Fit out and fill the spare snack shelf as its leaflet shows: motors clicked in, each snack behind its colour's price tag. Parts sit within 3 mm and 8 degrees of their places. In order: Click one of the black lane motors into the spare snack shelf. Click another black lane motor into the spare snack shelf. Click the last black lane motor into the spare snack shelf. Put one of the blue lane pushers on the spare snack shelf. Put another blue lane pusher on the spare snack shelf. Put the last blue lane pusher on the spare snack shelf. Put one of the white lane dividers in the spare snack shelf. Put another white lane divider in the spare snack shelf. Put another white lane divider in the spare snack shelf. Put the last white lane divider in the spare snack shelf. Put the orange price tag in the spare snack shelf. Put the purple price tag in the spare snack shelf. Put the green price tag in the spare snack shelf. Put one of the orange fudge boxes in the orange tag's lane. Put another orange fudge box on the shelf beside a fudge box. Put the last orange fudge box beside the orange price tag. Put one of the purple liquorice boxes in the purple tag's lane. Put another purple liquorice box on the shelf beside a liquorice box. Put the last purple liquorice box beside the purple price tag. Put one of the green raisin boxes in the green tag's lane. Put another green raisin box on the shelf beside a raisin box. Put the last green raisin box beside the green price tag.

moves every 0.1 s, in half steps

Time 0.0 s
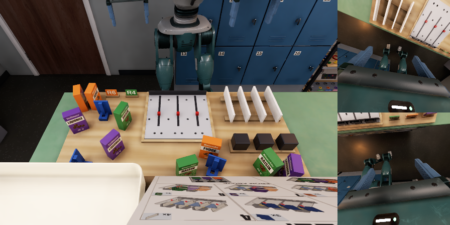C549 R468584434500600500401500485110e407519477 L568572407500600499401500485110e625533453

hold
B504498497
B514492491
B527485483
B539478476
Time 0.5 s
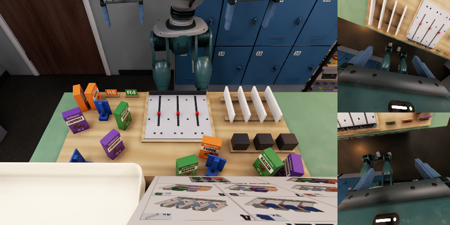C549 R462584428499600499401499488110e404519474 L561572397500600499401500489110e621533445

B547473471
B550471469
B547473470
B539478475
B528484481
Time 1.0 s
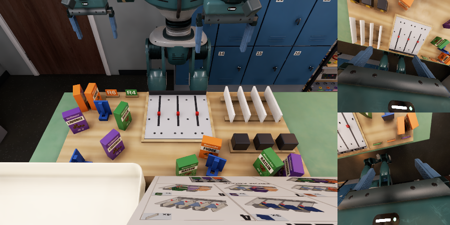C549 R441584409500600500400500499110e388519461 L536572368500600499400500499110e601533409

B515491490
hold
hold
hold
hold
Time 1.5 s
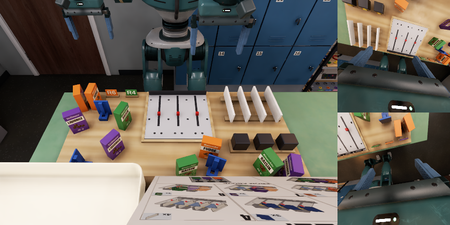C549 R440584408500600500400500500110e386519460 L534572366500600499400500500110e597533404

hold
hold
hold
L516512492497500499460
L536526482496500500460
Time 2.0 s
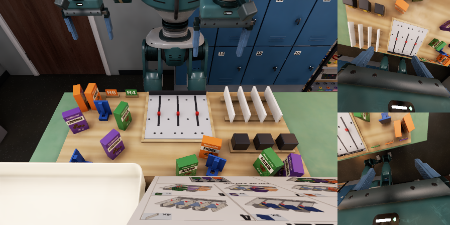C549 R439584408500600500400500500110e386519460 L536574365500600498400500500100e598533404

L558542473494500502460
L576552466493500500463
L584558461490500499500
L589562458490502499500
L589562458490502499500
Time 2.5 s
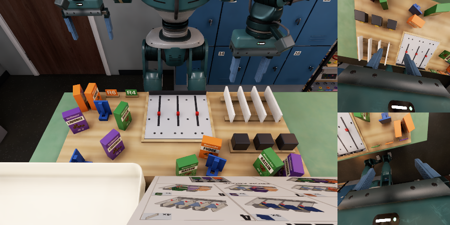C549 R439584408500600500400500500110e386519460 L558588354500600490400500501058e612542409

L589562458488500500500
L588560459488500500500
L588560459490500499500e533524526
L589562458490500499500
L589562458488500500500
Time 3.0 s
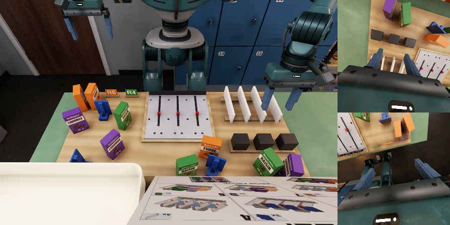C549 R439584408500600500400500500110e386519460 L582605343500598481400500501058e622550416

L586564460488500500500
L579564464490500499500
L557558474493500500500
L533548484
L513528494497500499500
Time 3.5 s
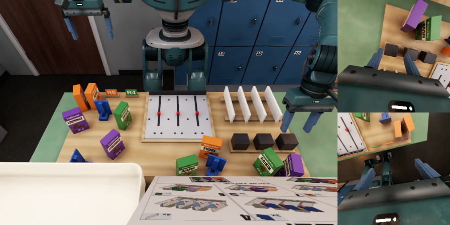C549 R439584408500600500400500500110e386519460 L597620336499597475400500501058e625558419

L502510499
hold
hold
hold
L502518496
L505538492
